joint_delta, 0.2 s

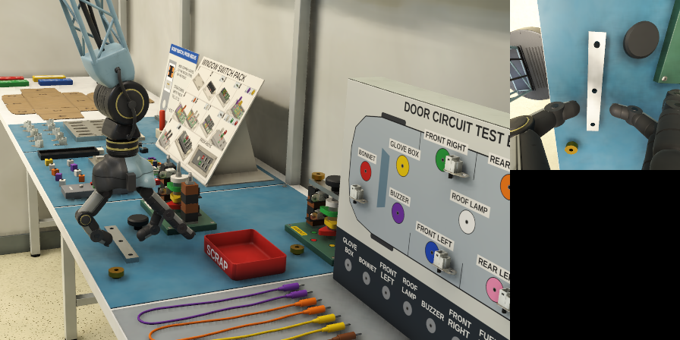R joints 6 21 2 139 -3 19 8, 479 -26 21, 1 0 -100, 99 -14 1, 47, tips 0 -36 158, 30 121 160, 0 34 160, -30 121 160. Torso joints 449. Base. Camera -37 -1268 564, 52 80 -28, 84 -54 4

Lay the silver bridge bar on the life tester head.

R496517497503498480503496t500500500i500504497m500496500r500503497 B500500500
